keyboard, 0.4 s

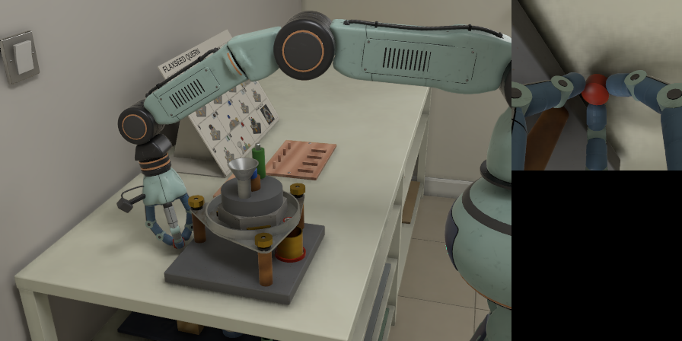R -189 620 1050, 18 98 -10, -23 14 96, 20, tips 0 -20 146, 15 9 145, -15 9 145. Base. Camera 647, -2 41 91, 100 5 0

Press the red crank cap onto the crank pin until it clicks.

> r9 x15
